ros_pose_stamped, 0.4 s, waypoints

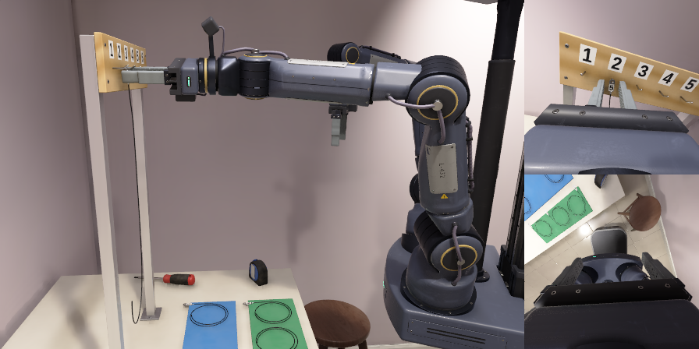R 336 -55 1233, 0 0 -100, 0 -100 0, 110. L 639 447 1398, 91 42 0, 42 -89 19, 26. Camera 175 1049 1395, 32 -92 -24, -94 -34 1
right_pose: {position: {x: 0.3359, y: -0.0549, z: 1.2328}, orientation: {x: 1.000, y: 0.000, z: -0.001, w: 0.001}}
right_gripper: {position: 0.1100}
left_pose: {position: {x: 0.6387, y: 0.4468, z: 1.3984}, orientation: {x: -0.673, y: -0.217, z: -0.702, w: 0.088}}
left_gripper: {position: 0.0264}

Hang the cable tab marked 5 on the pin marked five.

right_pose: {position: {x: 0.3354, y: -0.0550, z: 1.2323}, orientation: {x: 1.000, y: 0.000, z: 0.000, w: 0.000}}
left_pose: {position: {x: 0.6394, y: 0.4462, z: 1.3980}, orientation: {x: -0.672, y: -0.217, z: -0.702, w: 0.088}}
left_gripper: {position: 0.0184}
